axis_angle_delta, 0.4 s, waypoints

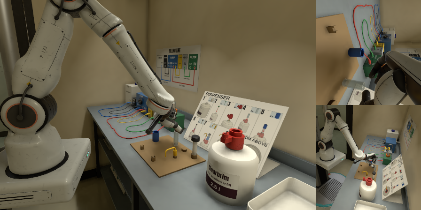R 584 225 856, 69 26 -68, -34 94 1, 23, tips 23 36 155, 24 97 157, 9 62 106, -14 57 94, -30 55 85. Base. Camera 353 -560 1182, 17 96 -24, 99 -17 2

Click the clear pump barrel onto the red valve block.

position: 2.0 0.4 -3.5; rotation: -0.53 0.84 0.12 0.7; gripper: 2.2; thumb: 0.0 0.0 0.0; index: 0.0 0.0 0.0; middle: 0.0 0.0 0.0; ring: 0.0 0.0 -0.1; little: 0.0 0.0 0.0
base: 0.0 0.0 0.0
